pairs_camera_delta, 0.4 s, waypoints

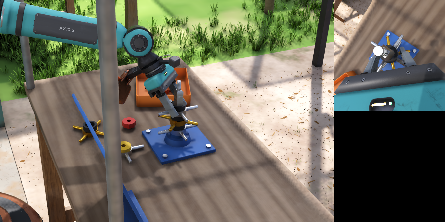R 32 -10 1603, 50 82 26, -38 48 -79, 57. Camera 951, 1 -85 -52

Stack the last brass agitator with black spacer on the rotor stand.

position x=+0 y=-17 z=-10 grip=+1
